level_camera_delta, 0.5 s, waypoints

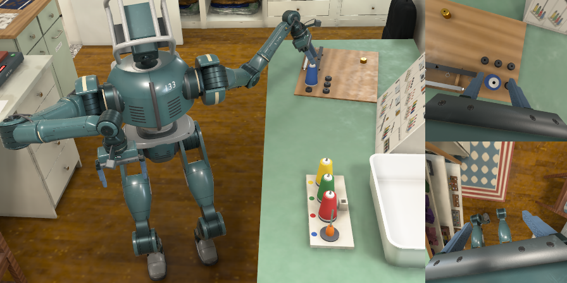R -334 958 1021, 0 100 0, -97 0 -23, 110. L 369 1030 1800, 48 86 -14, -28 0 -96, 53. Base. Camera 1168, -4 63 77, 100 7 0

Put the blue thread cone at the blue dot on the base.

R500500500 L500506501501500500500 B500500500
